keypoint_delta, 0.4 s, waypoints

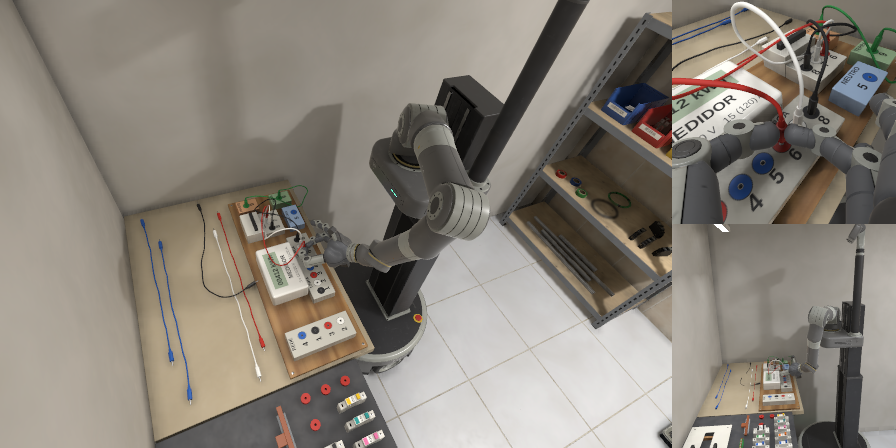R 7 1016 738, -82 44 37, 44 6 90, 4, tips 0 -17 159, 30 94 176, 0 10 161, -30 94 176. Base. Camera 1952, 8 76 64, 99 -11 0

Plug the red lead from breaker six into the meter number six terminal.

R500502500502501504498500496t500509494i500500500m500486491r500500500 B500500500
